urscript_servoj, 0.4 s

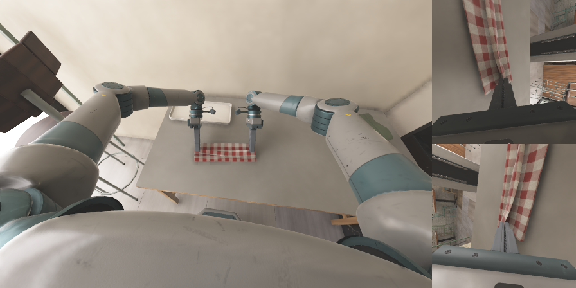R joints 72 13 -104 58 112 -101 -53, 524 -124 33, -70 -10 -71, 70 10 -70, 2. L joints 71 26 -103 72 117 -92 -39, 487 160 33, -70 -10 -70, -70 -10 71, 2. Torso joints 697. Base. Head 8 58. Camera 125 10 697, 52 7 -85, 14 -99 0
servoj([1.2580, 0.2260, -1.8213, 1.0043, 1.9489, -1.7624, -0.9307]) # right
rq_move(250) # right
servoj([1.2439, 0.4507, -1.8007, 1.2514, 2.0350, -1.6059, -0.6881]) # left
rq_move(250) # left
set_torso([0.697])
set_base([0.000, 0.000, 0.0000])
set_head([0.1404, 1.0118])

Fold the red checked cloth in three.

servoj([1.2507, 0.2014, -1.8213, 0.9440, 1.9481, -1.7816, -0.9629]) # right
rq_move(255) # right
servoj([1.2404, 0.4366, -1.8005, 1.2226, 2.0320, -1.6167, -0.7080]) # left
rq_move(255) # left
set_base([0.000, 0.000, 0.0002])
